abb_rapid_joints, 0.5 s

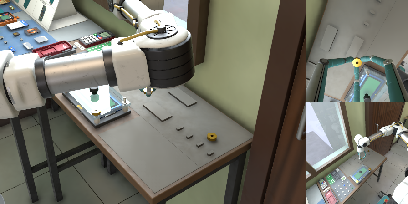R joints 107 31 -99 112 97 -84 -102, 556 -45 82, 0 -1 -100, -100 -5 0, 22, tips 0 -17 199, 15 9 198, -15 8 199. Torso joints 265. Base. Camera 42 -926 782, 42 69 -59, 86 -51 1
MoveAbsJ [107.0,30.9,-98.7,112.4,96.8,-84.1,-102.3], vmax, fine, tool0;
g_MoveTo 22.1;
Set_thumb [0.0,-17.4,198.9];
Set_index [15.3,9.1,198.5];
Set_middle [-15.0,8.1,199.3];
Set_torso [265.2];
Set_base [0.0,0.0,0.0];

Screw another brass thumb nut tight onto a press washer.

MoveAbsJ [105.2,11.3,-93.9,108.7,97.4,-85.3,-145.8], vmax, fine, tool0;
g_MoveTo 7.3;
Set_thumb [0.0,-7.5,196.0];
Set_index [3.3,2.0,194.5];
Set_middle [-1.0,0.1,194.3];
Set_base [0.1,0.1,0.0];
